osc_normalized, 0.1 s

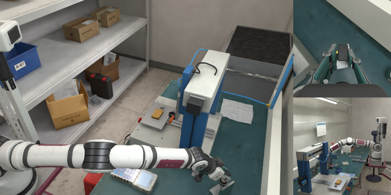R 1044 387 886, 50 45 -74, 68 -74 1, 26. Camera 952 -269 1753, -30 73 -61, 93 38 0

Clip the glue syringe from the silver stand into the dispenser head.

[0.002, -0.004, 0.000, 0.000, 0.001, 0.097, 0.73]
